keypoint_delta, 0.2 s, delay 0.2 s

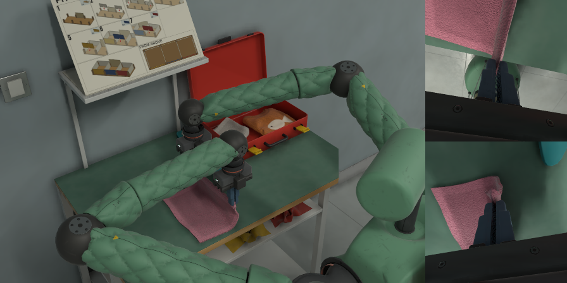R -92 1076 1371, 1 100 -1, 83 0 56, 3. L 27 1077 1196, 0 100 0, 83 0 56, 4. Camera 1978, -2 58 81, 100 3 0

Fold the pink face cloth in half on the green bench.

R480505488504501504497501499 L479505485497500497504500503
